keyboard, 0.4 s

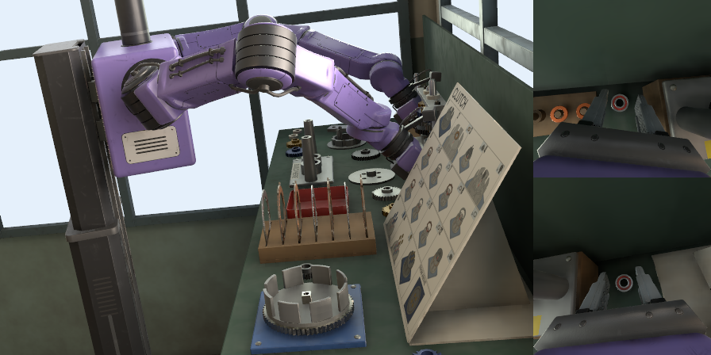R 303 474 1288, 70 71 -6, -8 0 -100, 48. L 354 476 1608, 50 85 -18, -34 0 -94, 48. Base. Camera 1341, -4 30 95, 99 13 0

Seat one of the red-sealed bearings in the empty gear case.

L> d1 f16
